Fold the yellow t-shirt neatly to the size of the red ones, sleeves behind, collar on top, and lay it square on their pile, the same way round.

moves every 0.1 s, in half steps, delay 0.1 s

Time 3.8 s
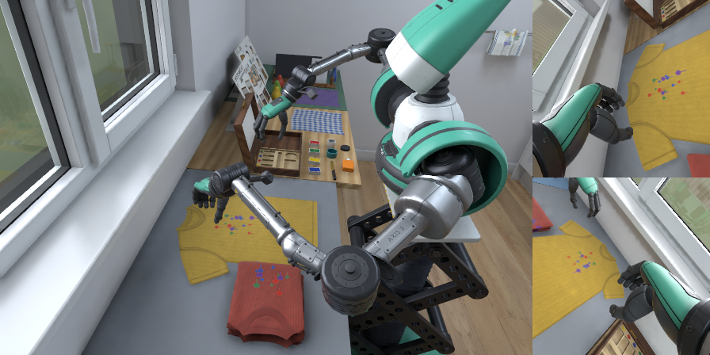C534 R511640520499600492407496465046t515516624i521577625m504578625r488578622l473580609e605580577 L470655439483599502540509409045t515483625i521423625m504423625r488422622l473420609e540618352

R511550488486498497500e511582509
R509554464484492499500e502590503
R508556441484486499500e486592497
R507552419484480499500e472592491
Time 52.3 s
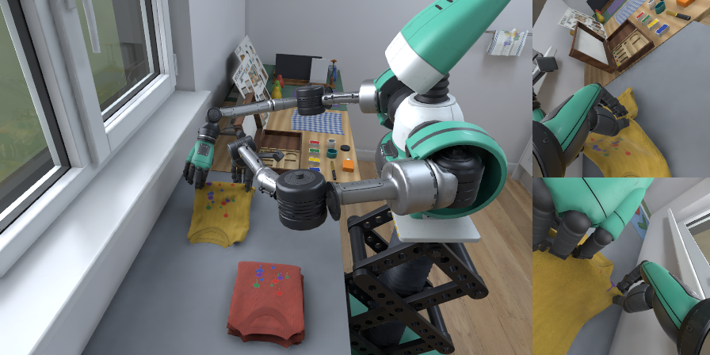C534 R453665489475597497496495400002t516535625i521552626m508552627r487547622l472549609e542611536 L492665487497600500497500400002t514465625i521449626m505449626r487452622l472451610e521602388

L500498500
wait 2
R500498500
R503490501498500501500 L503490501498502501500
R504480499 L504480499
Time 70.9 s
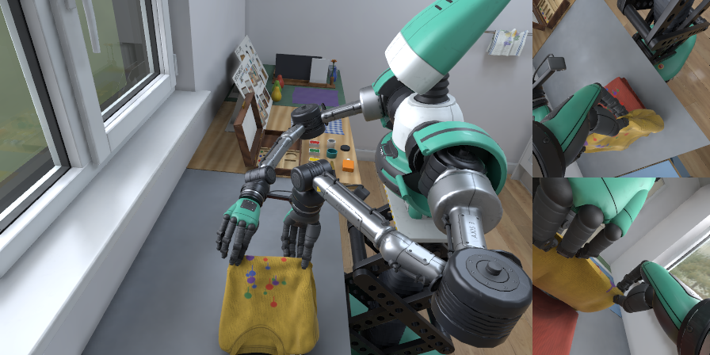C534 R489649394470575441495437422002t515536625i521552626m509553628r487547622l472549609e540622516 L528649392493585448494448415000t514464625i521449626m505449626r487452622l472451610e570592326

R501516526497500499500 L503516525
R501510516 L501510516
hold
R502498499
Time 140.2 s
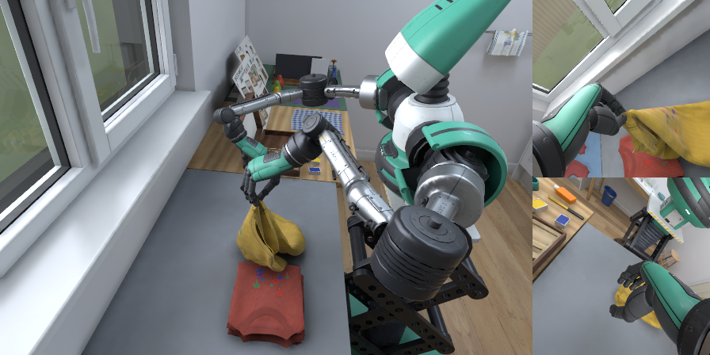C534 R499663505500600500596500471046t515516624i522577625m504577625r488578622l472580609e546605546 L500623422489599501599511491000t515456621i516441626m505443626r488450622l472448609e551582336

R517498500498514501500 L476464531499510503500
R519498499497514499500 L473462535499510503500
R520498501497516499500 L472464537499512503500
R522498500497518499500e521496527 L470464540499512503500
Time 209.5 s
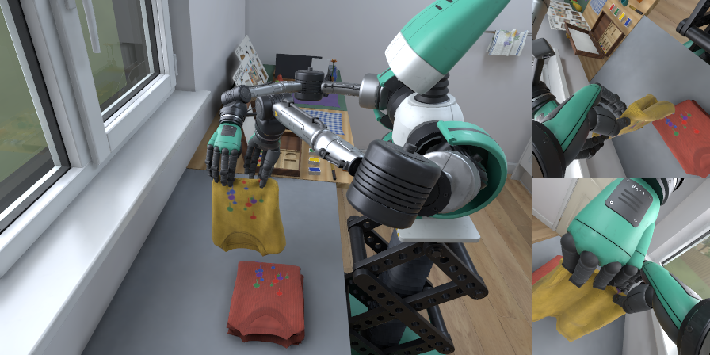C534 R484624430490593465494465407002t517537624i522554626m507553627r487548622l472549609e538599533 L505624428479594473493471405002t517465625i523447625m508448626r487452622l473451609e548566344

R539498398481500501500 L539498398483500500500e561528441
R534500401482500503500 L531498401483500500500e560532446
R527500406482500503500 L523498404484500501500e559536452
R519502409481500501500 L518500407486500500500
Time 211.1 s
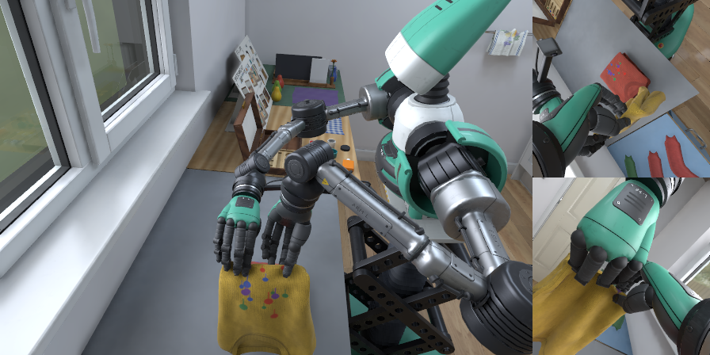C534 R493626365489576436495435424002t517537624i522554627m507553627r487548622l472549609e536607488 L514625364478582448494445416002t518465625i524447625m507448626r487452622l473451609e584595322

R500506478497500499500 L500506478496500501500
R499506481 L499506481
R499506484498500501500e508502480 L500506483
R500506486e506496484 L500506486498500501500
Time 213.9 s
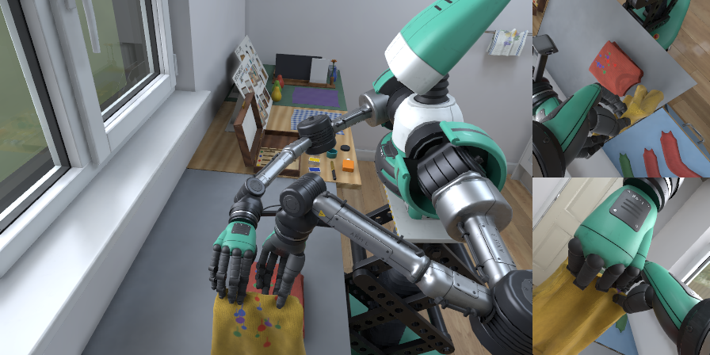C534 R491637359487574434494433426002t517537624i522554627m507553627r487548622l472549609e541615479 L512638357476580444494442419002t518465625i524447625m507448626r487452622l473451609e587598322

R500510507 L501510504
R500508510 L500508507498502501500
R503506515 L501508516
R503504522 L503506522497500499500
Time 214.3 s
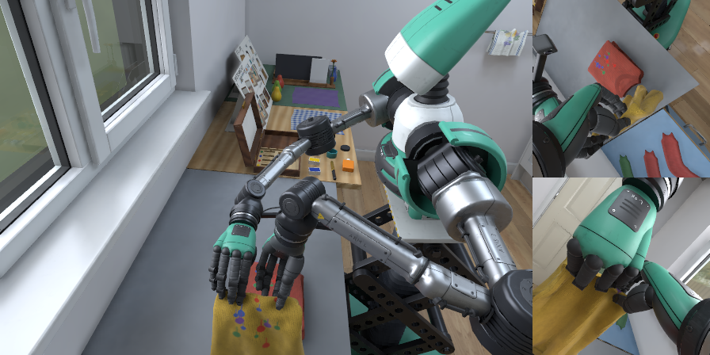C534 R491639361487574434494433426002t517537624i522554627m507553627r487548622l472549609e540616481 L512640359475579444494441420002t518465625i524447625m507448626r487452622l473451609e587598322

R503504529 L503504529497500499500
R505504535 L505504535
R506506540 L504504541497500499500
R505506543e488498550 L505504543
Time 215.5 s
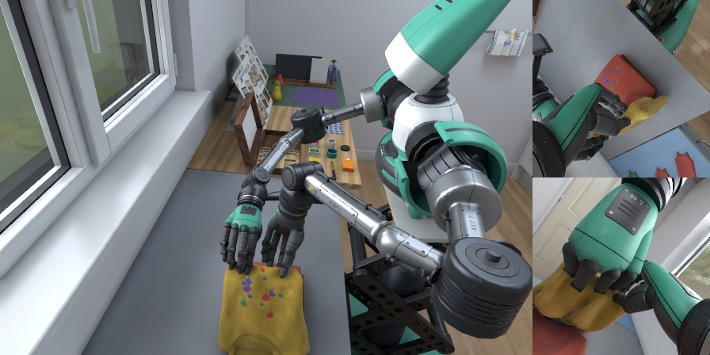C534 R494646386487574434493433426002t517537624i522554627m507553627r487548622l472549609e539622509 L515647384476576440494437423002t518465625i524447625m507448626r487452622l473451609e569586326

R506522544498500501500 L505524543497502499500
R506522540 L507524541
R506524537 L506522537498500501500
R504520534 L504520534
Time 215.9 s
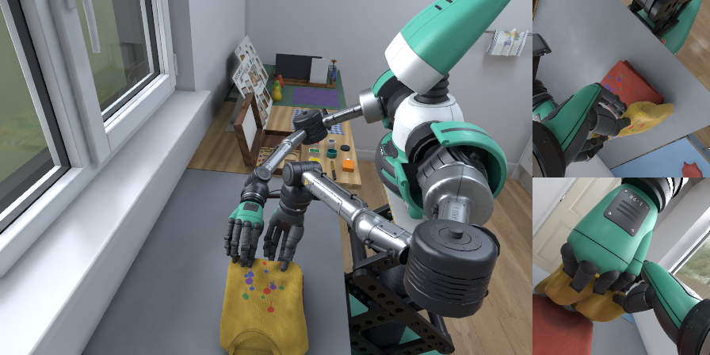C534 R495650394487574434494432427002t517537624i522554627m507553627r487548622l472549609e542627516 L516652392475575439493436424002t518465625i524447625m507448626r487452622l473451609e559583331

R503518532497500499500 L504518531498500501500
R505518528e513516523 L503518529
R504518527 L504518527497500499500
R503516525 L504516524
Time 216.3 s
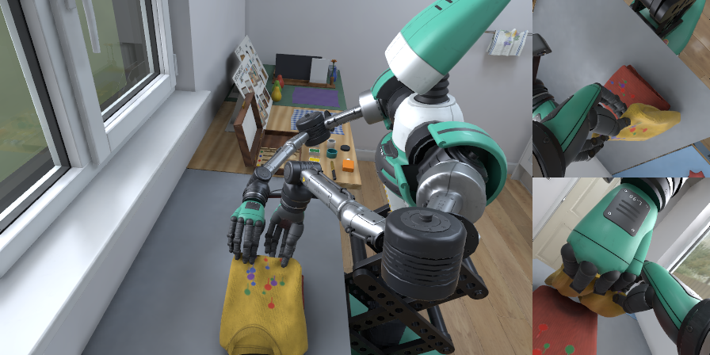C534 R496655401487573433493432427002t517537624i522554627m507553627r487548622l472549609e545630521 L517656399475574437494434425002t518465625i524447625m507448626r487452622l473451609e552582335

R504516524 L504514524
R503516522 L503516522
R504516519 L502514520498500501500
R503514518 L503514518
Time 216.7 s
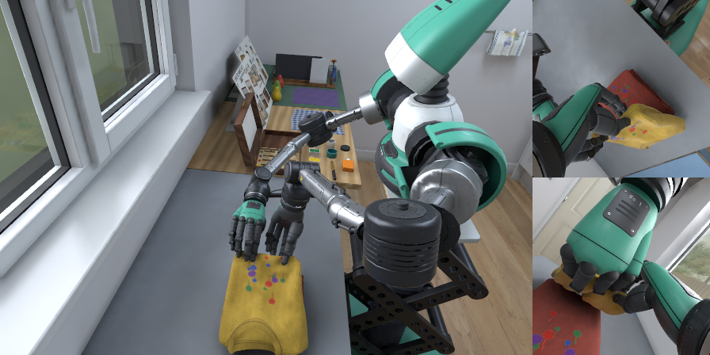C534 R497658405487573433493432427002t517537624i522554627m507553627r487548622l472549609e547633524 L517659403475574437494434425002t518465625i524447625m507448626r487452622l473451609e547581340

R501514516497500499500 L503512515
R502510513 L503512515
R504512512 L502510513498500501500
R502508510 L501508512
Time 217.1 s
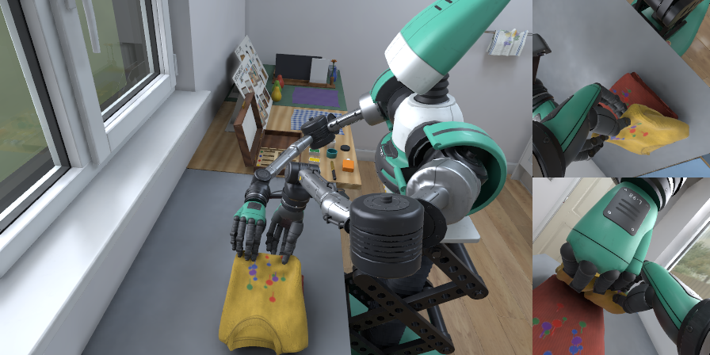C534 R497660408487572432493431428002t517537624i522554627m507553627r487548622l472549609e550635526 L518662406475573436494433426002t518465625i524447625m507448626r487452622l473451609e543581343

hold
L501502502
R500500500
hold
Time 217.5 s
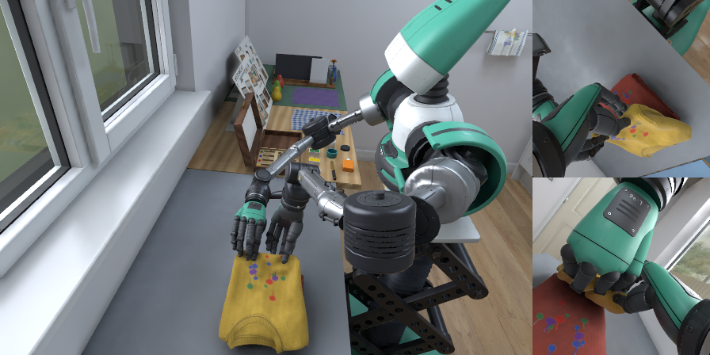C534 R497661408487572432493431428002t517537624i522554627m507553627r487548622l472549609e551636526 L518662407475573436494433426002t518465625i524447625m507448626r487452622l473451609e543582344

hold
R501504504 L501504504499500498500
R501508509 L503508508
R501514512 L504512512
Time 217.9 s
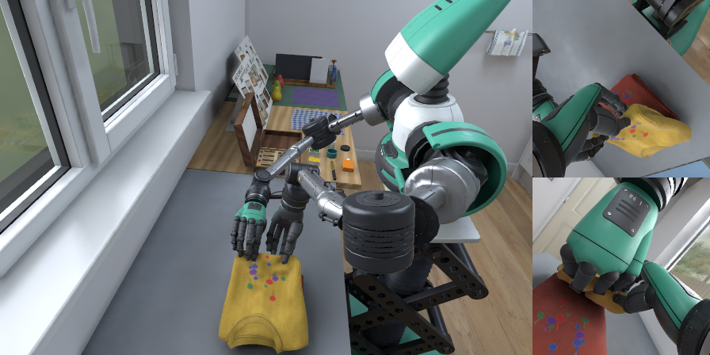C534 R497662409487572432493431428002t517537624i522554627m507553627r487548622l472549609e551637526 L518663407475573436494433426002t518465625i524447625m507448626r487452622l473451609e542582345

R504516512 L505514514
R504518512 L505516514
R502518513498498501500 L505516514497500499500
R502520513 L505518514
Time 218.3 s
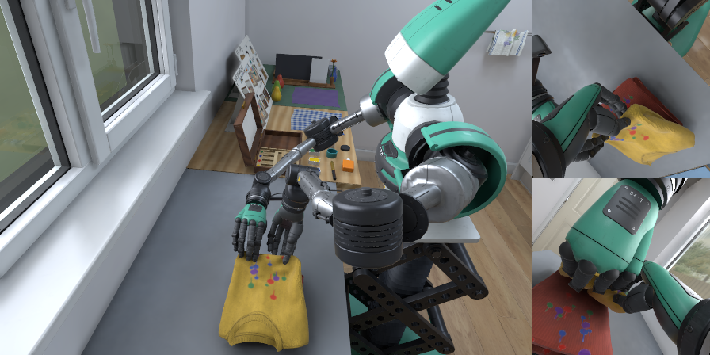C534 R497666412487572432494431428002t517537624i522554627m507553627r487548622l472549609e554639527 L519666410475572436494432427002t518465625i524447625m507448626r487452622l473451609e538583348

R503522515 L503520515
R503520515 L503520515
R502520513 L504520512
R504520512e505502504 L504518512498500501500e485502520
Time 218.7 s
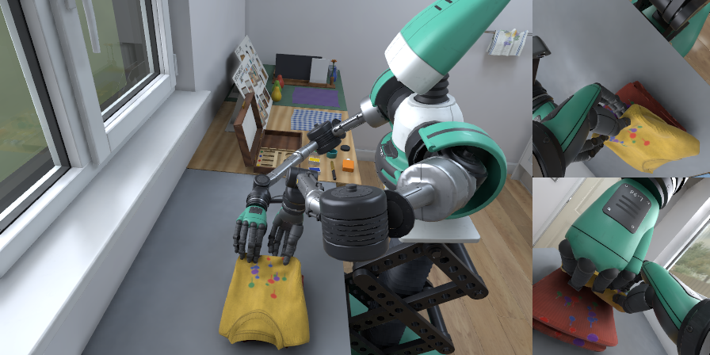C534 R498670415487572431494430428002t517537624i522554627m507553627r487548622l472549609e556642527 L519671413476572435493432427002t518465625i524447625m507448626r487452622l473451609e535585351

R502518510e505502504 L504518512e484500523
R501516512 L502516513
R502518510 L502516510
R501514509 L501514509500498500500
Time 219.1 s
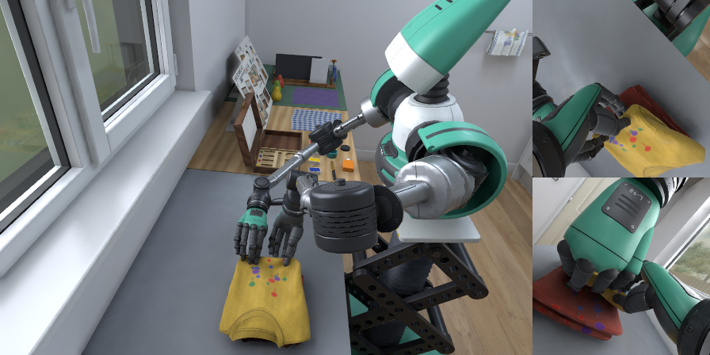C534 R498674417487572431494430428002t517537624i522554627m507553627r487548622l472549609e558643528 L520674415475571434494431428002t518465625i524447625m507448626r487452622l473451609e532585355

R502512506 L502514506
R502510506500498500500 L502512506497500499500
R501510504 L501508504
L499504503
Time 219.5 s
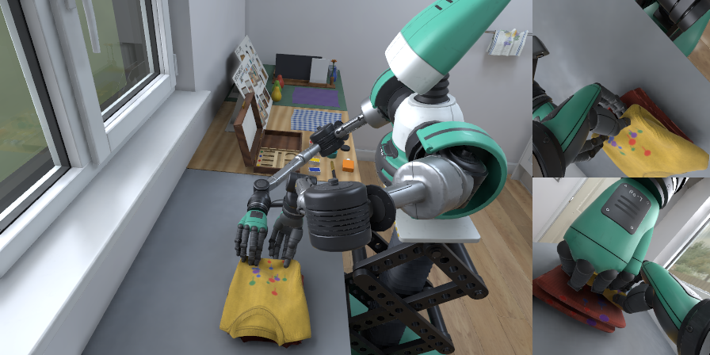C534 R499677418488572431495430428002t517537624i522554627m507553627r487548623l472549609e559644528 L520677416476571433494430429002t518465625i524448625m507448626r487452622l473451609e531587358

hold
hold
hold
R501500504 L501500504500498500500
R502502506500498500500 L501502509
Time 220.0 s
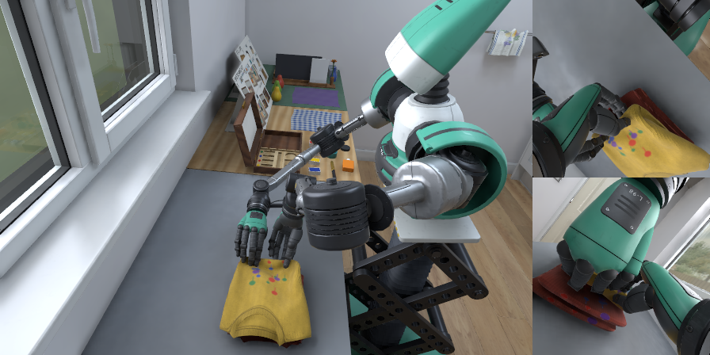C534 R499677418488572431495431428002t517537624i522554627m507553627r487548623l472549609e559644528 L520677417476571433494430428002t518465625i524448625m507448626r487452622l473451609e531587358

R503504508 L502504510501496502500
R503504508500496500500 L502504510501496502500
R501504509500496500500 L504504512500496500500
R501504509500496500500 L502504513500496500500
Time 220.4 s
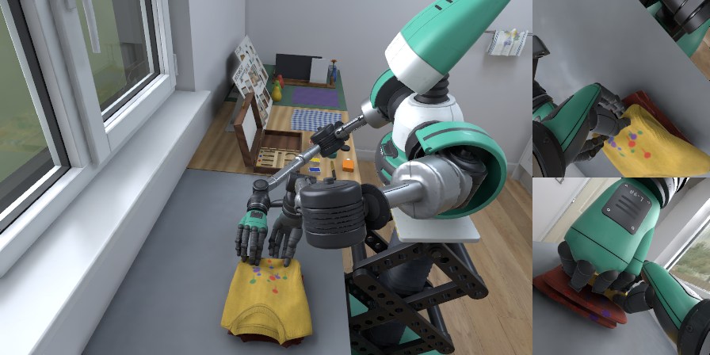C534 R499677420489572431496431428002t517537624i522554627m507553627r487548623l472549609e559644528 L520678418477571433496431428002t518465625i524448625m507448626r487452622l473451609e529588360

R502506510500496500500 L502504513500496500500
R502506510 L501504512501496502500
R502506510502498499500 L502504510
R503504508502498499500 L502504510500498500500
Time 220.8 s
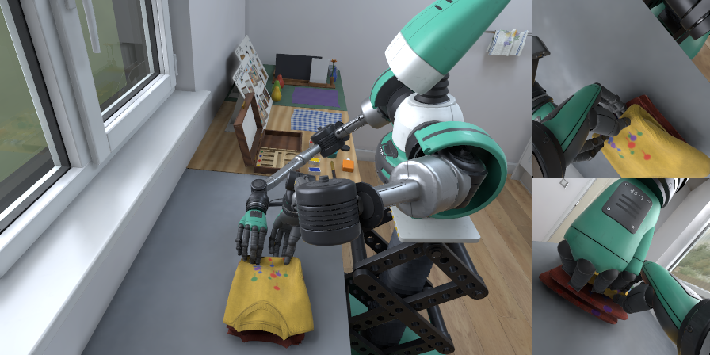C534 R499678422490572431498431428002t517537624i522554627m507553627r487548623l472549609e560644529 L520679421479571433498431428002t517465625i524448625m507448626r487452622l473451609e528589362

R501504509 L504504509
R501506509500498500500 L503504508500498500500
R502506506 L502502506
R501504504 L501502504
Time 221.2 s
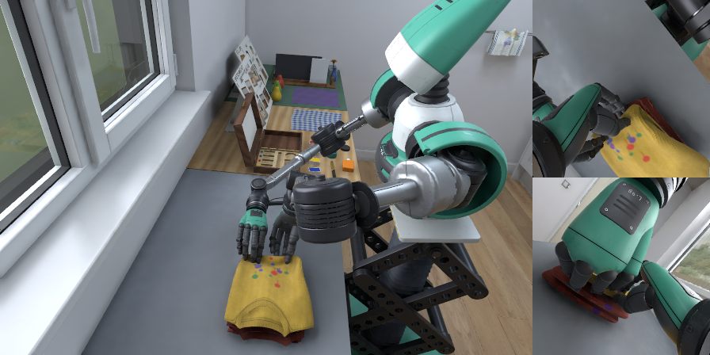C534 R500679423492572431499431428002t517537624i522554627m507553627r487548623l472549609e560644529 L521680423480571433499431428002t517465625i524448625m507448626r487452622l473451609e527589364

R502504503 L501502504
hold
hold
hold
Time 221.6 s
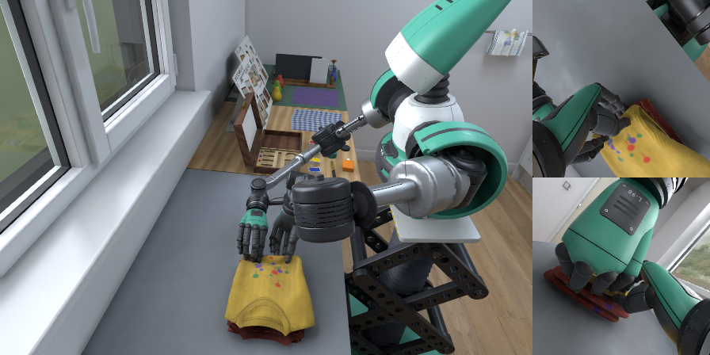C534 R500679424492572431499431428002t517537624i522554627m507553627r487548623l472549609e561645529 L521680423480571433499431428002t517465625i524448625m507448626r487452622l473451609e527590365

R500502500t502535484r500499499 L499498498t502463483
Rt501525489i498486494m498493495r500504500l499505500 Lt501473489i497510495m497506496r500495501l499495501
R499500498t499505497i499502498m498506498r500510500l499512501 L501498497t499493497i497496499m498494499r499486501l498487501
R501500497t498490500i499512499m498511500r500517500l500518500 L501498497t498508499i498486500m498489498r500483501l499479501
R499498496t499486500i500513499m499512499r501514499 L501496497t498511500i499485500m499484500r501489499l500484500
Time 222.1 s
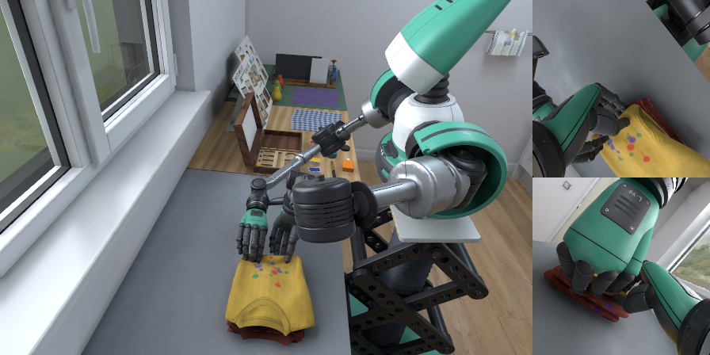C534 R500679423492572431499431428008t516536624i521559626m505559626r487558622l471560610e560644529 L521680423480571433499431428007t516465624i521443625m505442625r487441623l471439610e527590364

R499496496t499485501i500513499m499512499r501508499l501507499 Lt499513500i499486500m498486500r501492499l501492499
R501498497t499487501i500505500m500506499r500505499l501506499 L499498498t499506500i499487501m499493501r500494499l501497499
R501500497t499488501i500501500m500502500 L499500498t500501500i499489501m500499500
R501500497i500498500 L499500498i500490501r500498500
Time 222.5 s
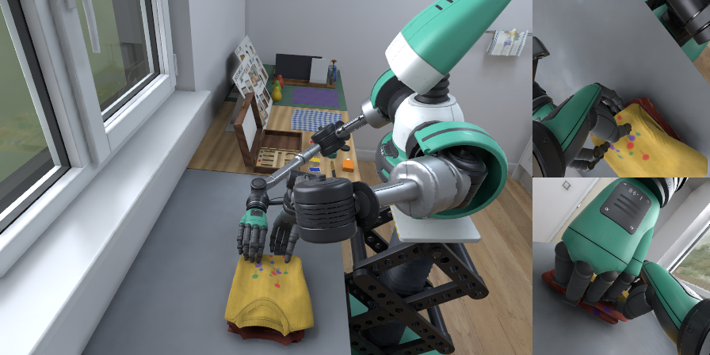C534 R500678422492572431499431428028t515526623i521569625m504569625r487568621l473571609e560644529 L521679423480571433499431428031t515476624i520429625m504431625r487431621l472429609e527589364

R499500498t500490501m500499500l500501500 L501500497i500494501
L501498497i501500501m500501500
Li501505501
Rt499493501 Li501507500
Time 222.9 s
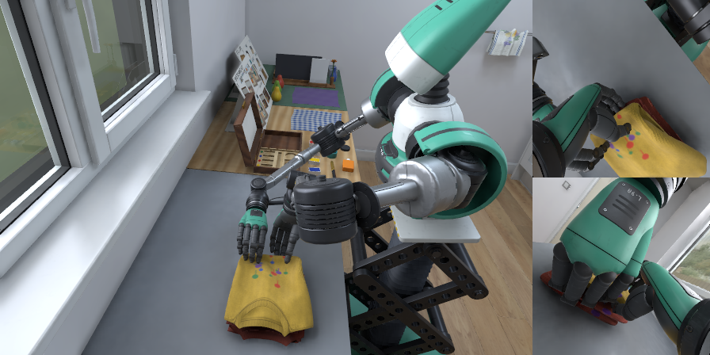C534 R500678422492572431499431428030t516524624i521568625m504569625r487569621l472571609e560644529 L521679422480571433499431428031t515475624i521426626m504432625r487431621l472429609e528589363

Li500508499
R500502500 Li500507499
R501500504 L499500503
R501500509t499495502 L500498510i499500500
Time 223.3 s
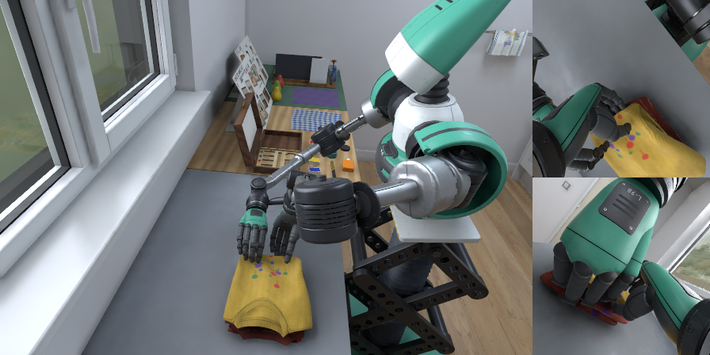C534 R500678422492572431499431428030t515523624i521568625m504569625r487569621l472571609e560644529 L521679422480571433499431428027t515475624i521434625m504432625r487431621l472429609e528589363

R503498515 L500496517i500498500
R504496519t499496501 L500492522
R502492523t499496501 L502490523
R500486524t500501500e503490522 L502488523
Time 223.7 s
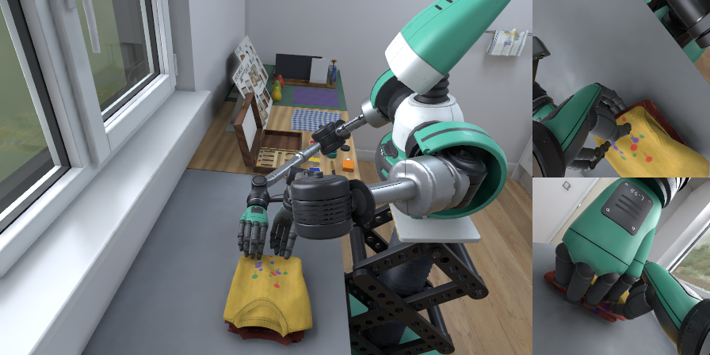C534 R500677426492572431499431428034t514520625i521568625m504569625r487569621l472571609e561644532 L521678426480571433499431428028t515475624i521432625m504432625r487431621l472429609e526589367

R499480527t501505499e503488525 L501484526
R501478529498500501500e504488527 L501480526
R498476533 L504478527
R494472533 L504476527
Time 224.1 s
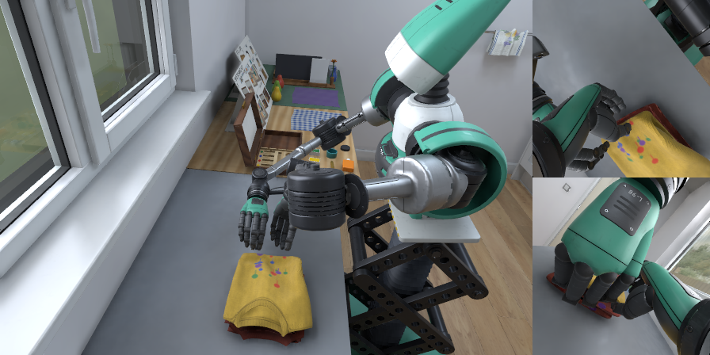C534 R500673432491572431499431428029t515525624i521568625m504569625r487569621l472571609e562641538 L522674432480571433499431428028t515475624i521432625m504432625r487431621l472429609e525588371

R490468531t500501500 L504472527
R490468531 L503472522e495482525
R491470528 L504472519e496482519
R490474524 L504476517
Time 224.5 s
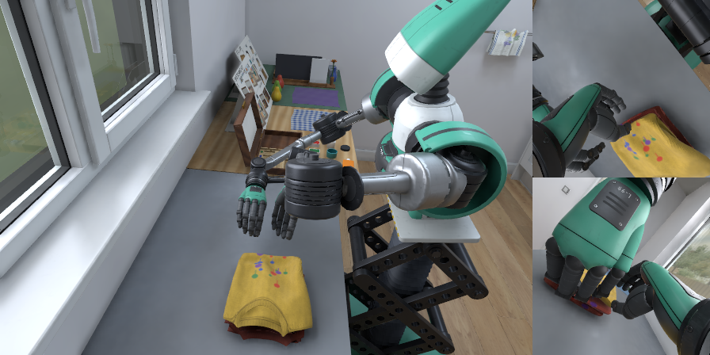C534 R498667438491572431499431428028t515525624i521568625m504569625r487569621l472571609e562638542 L522669436480571433499431428028t515475624i521432625m504432625r487431621l472429609e524585375

R491482516 L505484511
L501492504
R501498502 L500498500
hold
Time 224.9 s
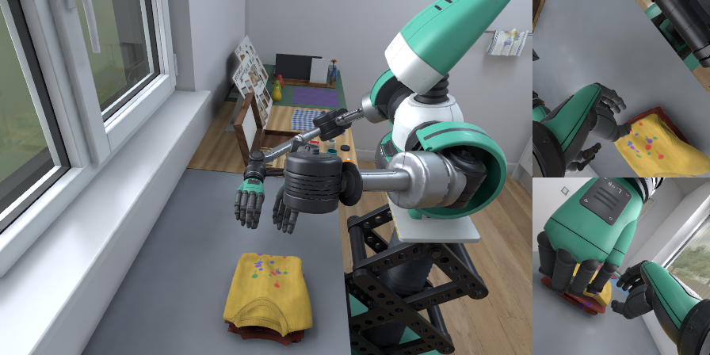C534 R497664440491572431499431428028t515525624i521568625m504569625r487569621l472571609e562637543 L523666438480571433499431428028t515475624i521432625m504432625r487431621l472429609e523584376

hold
hold
B497500500
B487500500
B472500500
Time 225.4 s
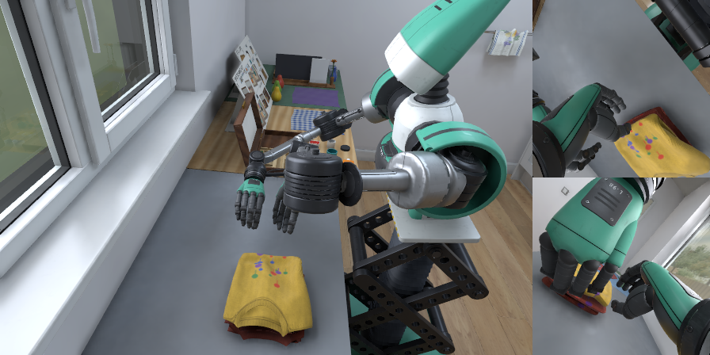C534 R498665440492572431499430428028t515525624i521568625m504569625r487569621l472571609e564637543 L523667438480571433499431428028t515475624i521432625m504432625r487431621l472429609e525584376

R506494498500500500500 L509496499498500501500 B456500500
B446500500
R510494498 B442500500
B446500500
